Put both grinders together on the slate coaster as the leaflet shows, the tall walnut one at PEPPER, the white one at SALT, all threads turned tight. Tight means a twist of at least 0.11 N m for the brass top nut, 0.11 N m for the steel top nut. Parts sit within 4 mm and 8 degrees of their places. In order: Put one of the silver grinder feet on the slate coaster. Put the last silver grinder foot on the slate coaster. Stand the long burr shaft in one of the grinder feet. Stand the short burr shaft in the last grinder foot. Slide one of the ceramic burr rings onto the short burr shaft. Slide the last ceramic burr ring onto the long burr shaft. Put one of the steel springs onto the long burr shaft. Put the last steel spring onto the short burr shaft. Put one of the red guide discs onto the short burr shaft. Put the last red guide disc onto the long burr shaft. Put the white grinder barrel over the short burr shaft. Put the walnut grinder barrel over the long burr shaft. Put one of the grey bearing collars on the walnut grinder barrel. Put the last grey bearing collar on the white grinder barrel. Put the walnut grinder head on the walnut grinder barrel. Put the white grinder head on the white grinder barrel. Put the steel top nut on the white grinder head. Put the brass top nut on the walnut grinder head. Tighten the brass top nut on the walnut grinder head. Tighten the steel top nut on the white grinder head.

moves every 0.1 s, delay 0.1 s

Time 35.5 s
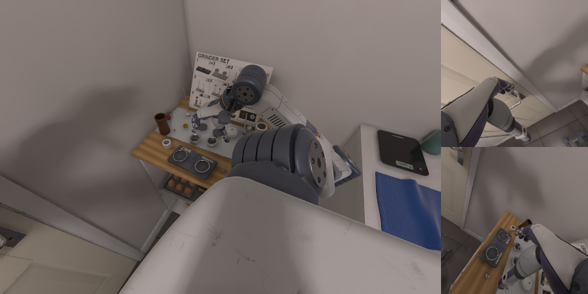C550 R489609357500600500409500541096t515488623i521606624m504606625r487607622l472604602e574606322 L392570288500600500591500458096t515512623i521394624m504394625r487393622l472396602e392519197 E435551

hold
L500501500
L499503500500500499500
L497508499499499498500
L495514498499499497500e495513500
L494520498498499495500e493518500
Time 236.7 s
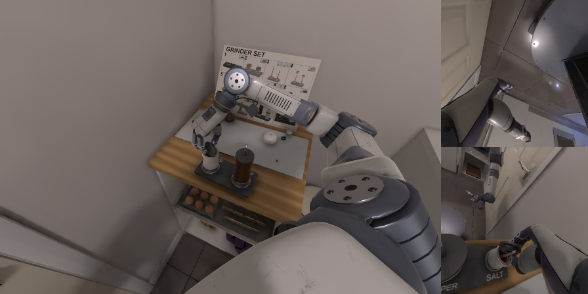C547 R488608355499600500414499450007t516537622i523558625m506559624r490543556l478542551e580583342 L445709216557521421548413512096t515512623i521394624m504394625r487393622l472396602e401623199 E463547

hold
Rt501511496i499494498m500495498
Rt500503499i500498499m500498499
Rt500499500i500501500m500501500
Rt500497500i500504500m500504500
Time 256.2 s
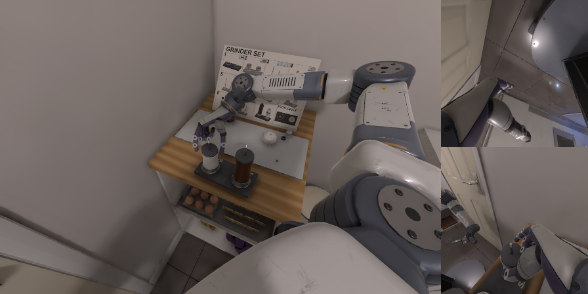C547 R488609355495580440400500508046t515505625i515588625m506544573r490540563l478540557e583552346 L445709216557521421548413512096t515512623i521394624m504394625r487393622l472396602e401623199 E463547

R500498500m500500501r500500502
R500489500r500500502
R500479500l501499501
R500470500
R500465500
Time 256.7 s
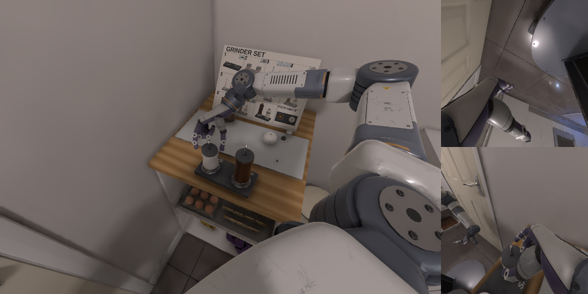C547 R488605355495580440400500508045t515505624i515588625m506544574r490540565l478540559e584551345 L445709216557521421548413512096t515512623i521394624m504394625r487393622l472396602e401623199 E463547

R500469500
R500477500
R500489500
hold
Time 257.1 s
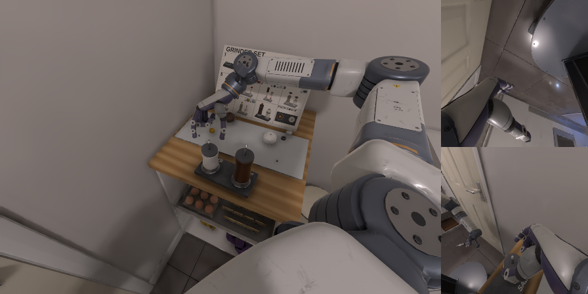C547 R488594355495580440400500508045t515505624i515588625m506544574r490540566l479539559e586549344 L445709216557521421548413512096t515512623i521394624m504394625r487393622l472396602e401623199 E463547

R500500500
hold
Ri500499500
R500508500t500502500i500497500
R500520501t500507500i501492500m500500498r500500499l500500499
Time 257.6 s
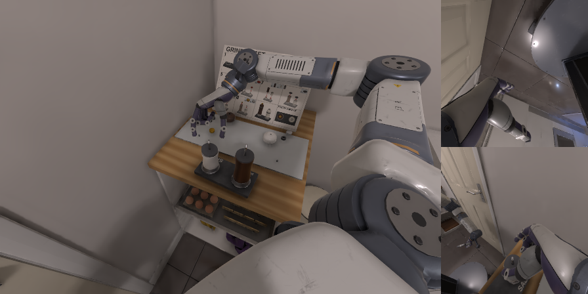C547 R488593355495580440400500508045t515505624i515587625m506544574r490540566l479539559e586549344 L445709216557521421548413512096t515512623i521394624m504394625r487393622l472396602e401623199 E463547

R501530502t500502500i500497500m500499500r501500500l501500500e495502503
R501533502t500508500i500493500m500500499r500500499l500500499e496505503
R500529501t500499500i500503500m500500501r500500501l500500501e497505502
R500523500
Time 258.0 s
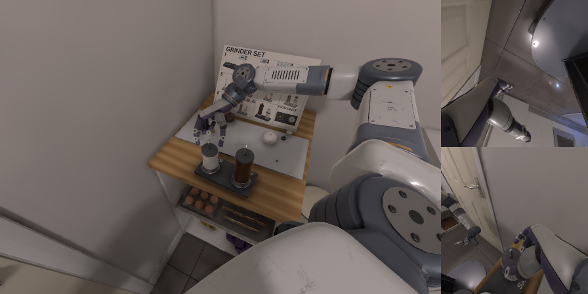C547 R488604355495580440400500508035t515512625i515580625m506543573r490540565l479539559e584550345 L445709216557521421548413512096t515512623i521394624m504394625r487393622l472396602e401623199 E463547

R500513500
hold
R500501500
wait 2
Rt500505500i500495500
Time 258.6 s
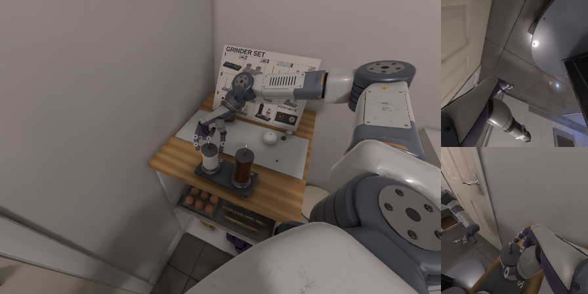C547 R488609355495580440400500508040t515509625i515585625m506543574r490540566l479539560e583552346 L445708216557521421548413512096t515512623i521394624m504394625r487393622l472396602e401623199 E463547

hold
Ri500495500
Rt500503500i500495500
Rt500503500i500495500
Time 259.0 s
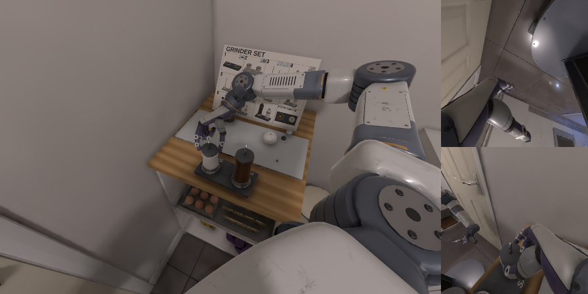C547 R488609355495580440400500508033t515513625i515580625m506543574r490540566l479539560e583552346 L445708216557521421548413512096t515512623i521394624m504394625r487393622l472396602e401623199 E463547

Rt500503500i500495500
Rt500500499i500499500
Rt500504499i500496499m500500499r500500499l500500499
Rt500507499i500493499m500500497r500500497l501500497
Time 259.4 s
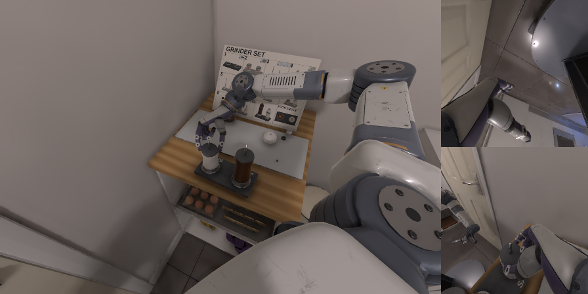C547 R488609355495580440400500508031t515514624i515577625m506543574r490540566l479539560e583552346 L445708216557521421548413512096t515512623i521394624m504394625r487393622l472396602e401623199 E463547

hold
Rt501508500i501493500m500500497r500500497
Rm500500497r500500497l500500498
Ri501493499m500500497l500500498
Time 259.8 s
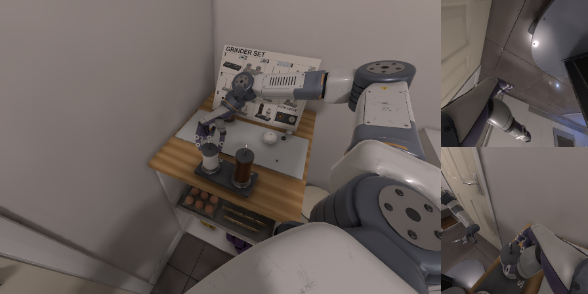C547 R488609355495580440400500508029t515515624i515575625m506544570r490540563l479539557e583552346 L445708216557521421548413512096t515512623i521394624m504394625r487393622l472396602e401623199 E463547

Rm500500497r500500497l500500498
R501500500m500500497r500500497l501501498
hold
R501500499t500508499m500501498r500501498l500501498
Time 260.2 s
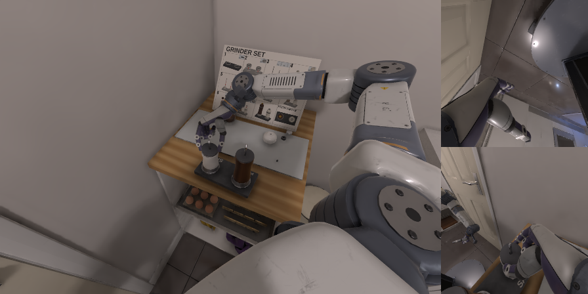C547 R488609355495580440400500508029t515515624i515575625m506544567r490540560l479540554e583552346 L445708216557521421548413512096t515512623i521394624m504394625r487393622l472396602e401623199 E463547

hold
R501500499
R500501500m500500499r500502499l500501499
R500502500
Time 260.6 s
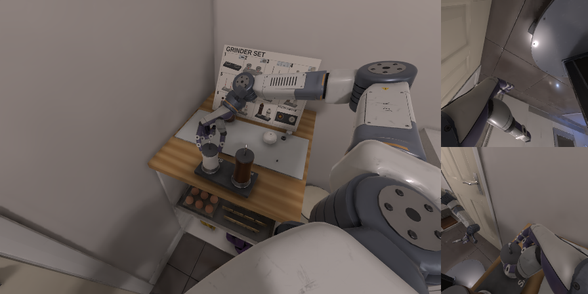C547 R489609355495580440400500508029t515516624i515575625m506545565r490541558l479541553e584552345 L445708216557521421548413512096t515512623i521394624m504394625r487393622l472396602e401623199 E463547

R500502500
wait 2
Rt500505500i501495500
Rt500501500i500499500
Rt500499500i500501500
Rt500497500i500503500
Rt500495500i500506500m500500501
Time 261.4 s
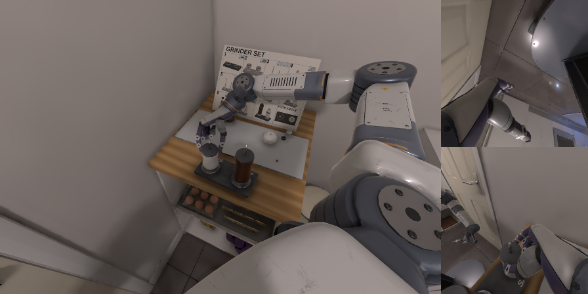C547 R489609355495580440400500508030t515515624i515576625m506544564r490542557l478542552e584552346 L445708216557521421548413512096t515512623i521394624m504394625r487393622l472396602e401623199 E463547

R500501500t500491500i500511500m500499505r500499502l501498503
Rt500494500i500510500m500499507r500497504l500499503
Ri500505500m500499507r500498506l501498504
Rm500500505l500499505
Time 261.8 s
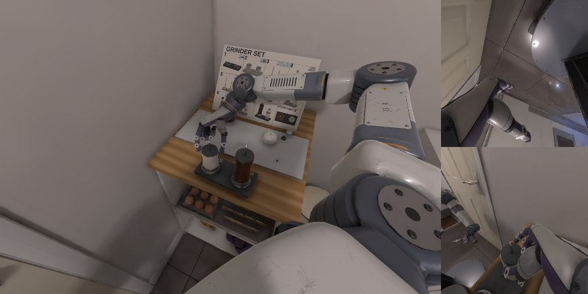C547 R489610355495580440400500508042t515507625i515586625m506543569r490541559l479540554e584552346 L445708216557521421548413512096t515512623i521394624m504394625r487393622l472396602e401623199 E463547

Ri500499500r500501503
Rr500500502l500500502
Rr500500502l500500501
hold
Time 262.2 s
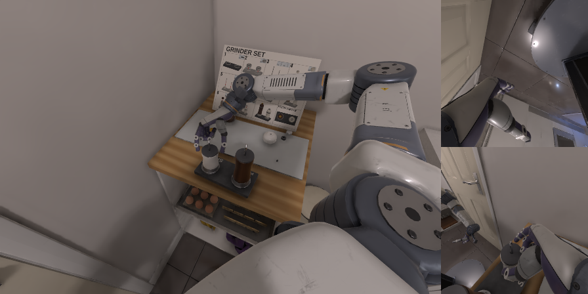C547 R489610355495580440400500508043t515507624i515587625m506543574r491540565l479539559e584552346 L445708216557521421548413512096t515512623i521394624m504394625r487393622l472396602e401623199 E463547

hold
R500490500
R500479500
R500469500
R500465500
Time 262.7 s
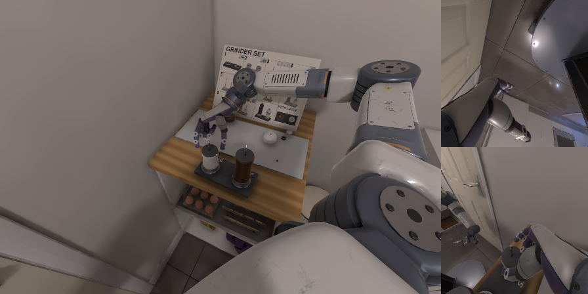C547 R489606355495580440400500508043t515507624i515587625m506543574r491540565l478539559e585551345 L445708216557521421548413512096t515512623i521394624m504394625r487393622l472396602e401623199 E463547

R500469500
R500477500
R500488500
hold
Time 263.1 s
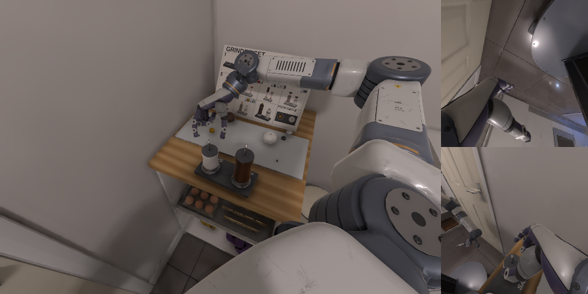C547 R489593355495580440400500508043t515507624i515587625m506543574r491540565l478539559e586549344 L445708216557521421548413512096t515512623i521394624m504394625r487393622l472396602e401623199 E463547

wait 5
Ri500501500m500500501
Rt500496501i501506501m499501512
Rt500489500i505513500m499510532
Rt500484499i506513500m499538547
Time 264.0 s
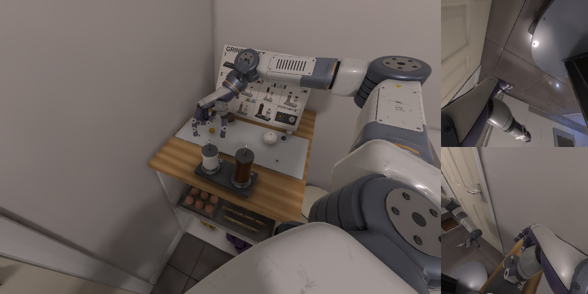C547 R489593355495580440400500508045t515506625i516589626m506543577r491540565l478539559e586549344 L445708216557521421548413512096t515512623i521394624m504394625r487393622l472396602e401623199 E463547

Rt500486498i506512498m501559537
Ri504507498m501545518
Rm501526502
Rm501511500
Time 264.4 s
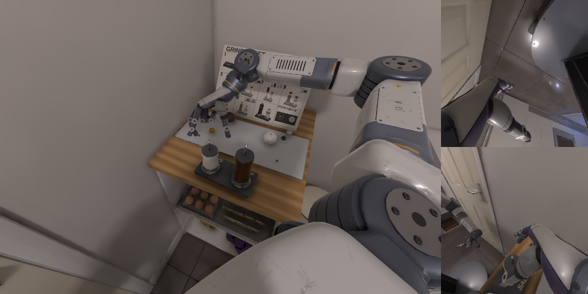C547 R489593355495580440400500508095t515489623i522602625m506595626r491540565l478539559e586549344 L445708216557521421548413512096t515512623i521394624m504394625r487393622l472396602e401623199 E463547

hold
Rt500504501i501500500m500497500
R502503509502500500500t500516501i500490500m500489500
R506507522506500499500i500491500m500489500e496495502
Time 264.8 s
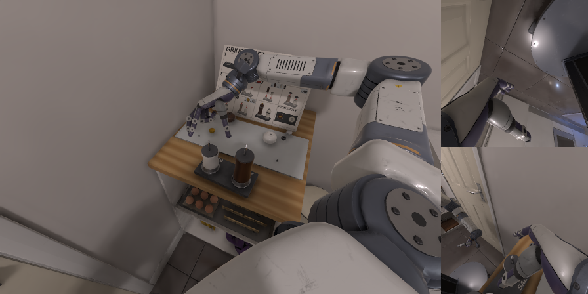C547 R489593355495580440400500508096t515489623i523601626m507604626r491540565l478539559e586549344 L445708216557521421548413512096t515512623i521394624m504394625r487393622l472396602e401623199 E463547

R509512535509500499500i500493499m500490500
R511515543511500499500i500499499m500495500
R512518546512500499500i500497500m500496500
R513518547513500499500
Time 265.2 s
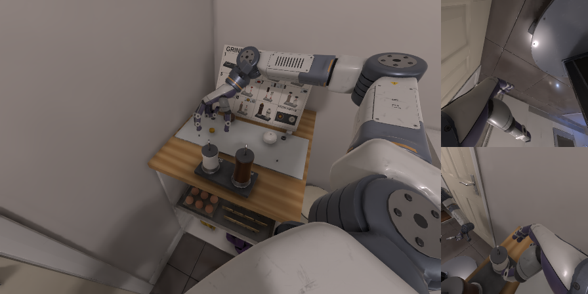C547 R492597368496586449400500508072t515504624i523592626m506591626r491540565l478539559e584548346 L445708216557521421548413512096t515512623i521394624m504394625r487393622l472396602e401623199 E463547

R513518548514500499500
R513518548514500499500
R513518547513500498500
R513518547513500498500e484501508
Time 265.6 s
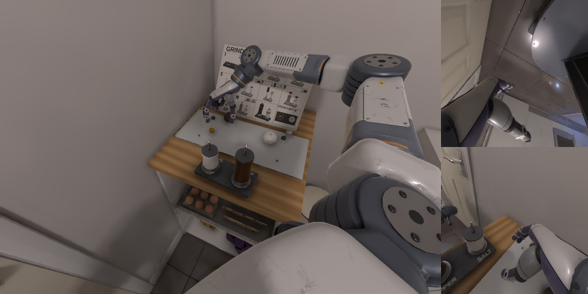C547 R497604388497594465400500508070t515504624i523589626m506590626r491540565l478539559e579549348 L445708216557521421548413512096t515512623i521394624m504394625r487393622l472396602e400623199 E463547

R512518547513500499500e483502508
R512518548514500499500e482505508
R512518546513500499500e480509509
R513518546513500499500e477508509
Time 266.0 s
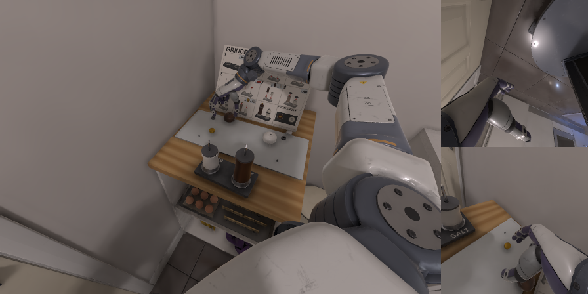C547 R502611405498598480400500508070t515504624i523589626m506590626r491540565l478539559e572551352 L445709216557521421548413512096t515512623i521394624m504394625r487393622l472396602e401623199 E463547

R511516540512500499500e478508509
R508513532510500499500e481510505
R505508520506500499500
hold
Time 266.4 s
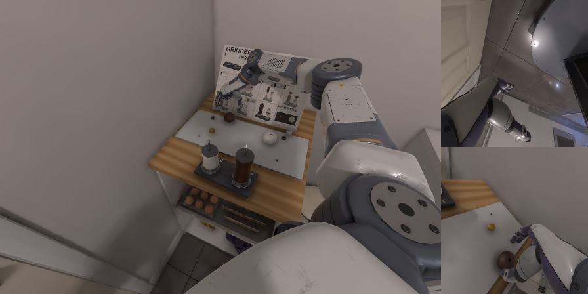C547 R506618423499600496400500508070t515504624i523589626m506589626r491540565l478539559e563555355 L445708216557521421548413512096t515512623i521394624m504394625r487393622l472396602e401623199 E463547

hold
hold
hold
hold
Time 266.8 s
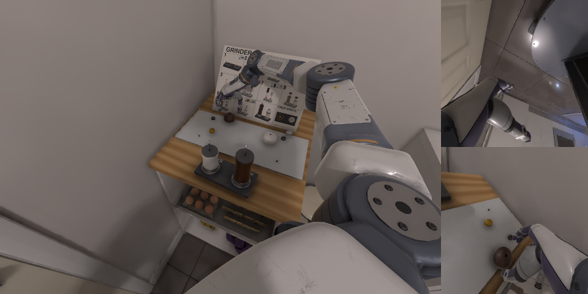C547 R507620427500600500400500508070t515504624i523589626m506589626r491540565l478539559e562556355 L445709216557521421548413512096t515512623i521394624m504394625r487393622l472396602e401623200 E463547

hold
R500512500
R500524500
R500530500
R500527501
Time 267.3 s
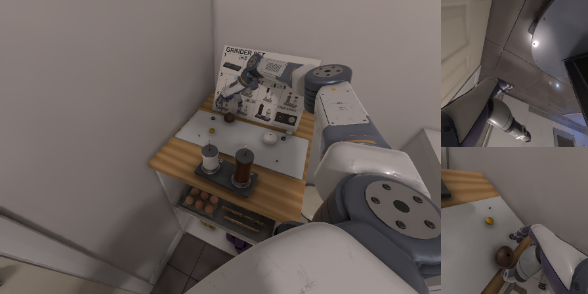C547 R507624427500600500400500508070t515504624i523589626m506589626r491540565l478539559e561558355 L445709216557521421548413512096t515512623i521394624m504394625r487393622l472396602e401623200 E463547

R500517500
hold
hold
hold
